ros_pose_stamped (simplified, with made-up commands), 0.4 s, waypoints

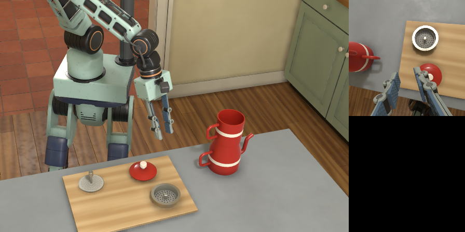R 384 324 182, 16 26 -95, 75 -66 -5, 32. Camera 1542 387 1094, -80 -2 -59, -8 99 7
pose: {position: {x: 0.3840, y: 0.3242, z: 0.1819}, orientation: {x: -0.902, y: -0.403, z: -0.128, w: 0.087}}
gripper: {position: 0.0325}

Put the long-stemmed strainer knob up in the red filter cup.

pose: {position: {x: 0.4328, y: 0.1836, z: 0.1310}, orientation: {x: -0.980, y: -0.174, z: -0.091, w: 0.031}}
